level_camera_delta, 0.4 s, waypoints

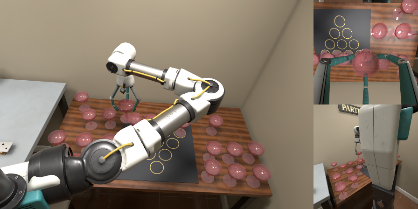R -99 731 721, -1 100 0, -86 -1 51, 75, tips 0 -45 199, 39 22 200, -37 21 200. Base. Camera 1733, 5 70 71, 100 -7 0

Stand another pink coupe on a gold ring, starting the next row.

R669513468500500499485t500505499i494498499m506496499 B500500500
